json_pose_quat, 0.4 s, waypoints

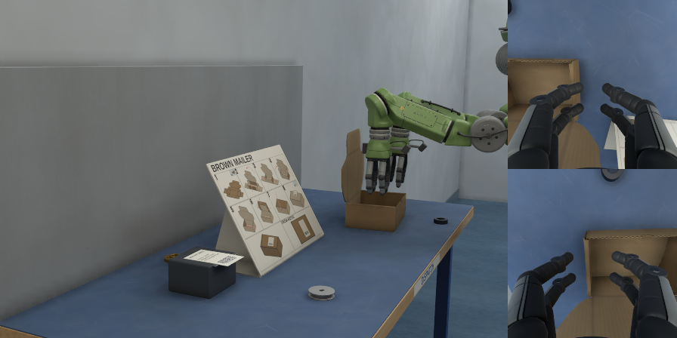R 463 -104 961, 7 -2 -100, 16 99 0, 56, tips 19 -35 147, 18 37 147, -18 35 146, -18 -35 147. L 515 144 980, 0 0 -100, 17 99 0, 27, tips 18 22 147, 18 -21 147, -18 -21 147, -18 21 147. Base. Camera 498 2014 1350, 20 -96 -17, -98 -21 0
{"right": {"position": [0.463, -0.104, 0.961], "rotation": [0.034, 0.079, 0.996, -0.005], "gripper": 0.056, "thumb": [0.019, -0.035, 0.147], "index": [0.018, 0.037, 0.147], "middle": [-0.018, 0.035, 0.146], "ring": [-0.018, -0.035, 0.147]}, "left": {"position": [0.515, 0.144, 0.980], "rotation": [0.001, -0.086, -0.996, 0.001], "gripper": 0.027, "thumb": [0.018, 0.022, 0.147], "index": [0.018, -0.021, 0.147], "middle": [-0.018, -0.021, 0.147], "ring": [-0.018, 0.021, 0.147]}, "base": [0.000, 0.000, 0.000]}

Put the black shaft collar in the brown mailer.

{"right": {"position": [0.315, -0.035, 0.964], "rotation": [-0.002, 0.001, 1.000, 0.000], "gripper": 0.055, "thumb": [0.019, -0.036, 0.147], "index": [0.018, 0.036, 0.147], "middle": [-0.018, 0.036, 0.146]}, "left": {"position": [0.514, 0.144, 0.981], "rotation": [0.000, -0.086, -0.996, 0.001], "index": [0.018, -0.022, 0.147]}}
